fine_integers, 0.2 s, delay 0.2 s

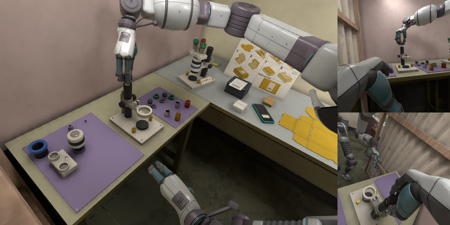R 772 -201 231, 1 0 -100, -26 97 -1, 29, tips 21 31 153, 34 80 154, 9 80 154. L 458 18 31, 32 -60 -73, -89 9 -46, 119, tips 21 14 152, 30 -130 154, 6 -130 154. Base. Camera 402 366 636, 22 -72 -65, -91 -39 13
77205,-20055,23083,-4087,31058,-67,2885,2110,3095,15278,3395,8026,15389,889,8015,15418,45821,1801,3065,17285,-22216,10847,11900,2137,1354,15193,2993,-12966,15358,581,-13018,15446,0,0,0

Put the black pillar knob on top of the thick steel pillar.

77029,-20000,22134,-4110,31231,-52,1389,2145,3877,15140,3346,7649,15301,862,7540,15248,45820,1801,3051,17287,-22222,10847,11900,2135,1348,15194,2995,-12958,15361,582,-13009,15449,7,10,-1
